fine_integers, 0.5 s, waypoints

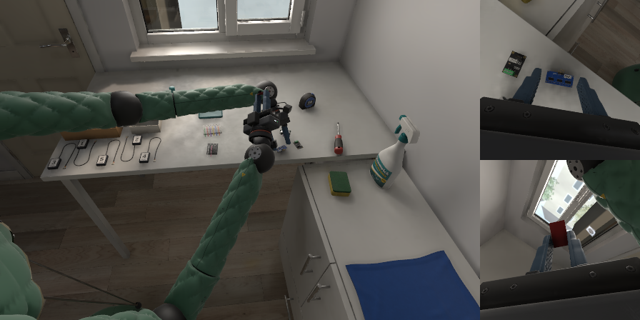R 880 -41 272, 72 58 39, -23 72 -65, 24. L 969 -85 28, -17 -59 -79, -96 28 0, 58. Camera 310 -466 746, 50 45 -74, 68 -74 1
87972,-4102,27233,-7844,8749,-980,2402,96872,-8478,2773,15349,-20524,5272,5844

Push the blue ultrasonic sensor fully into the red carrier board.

87964,-4108,27246,-7849,8748,-986,8,96676,-9156,1819,15370,-20523,5267,5844
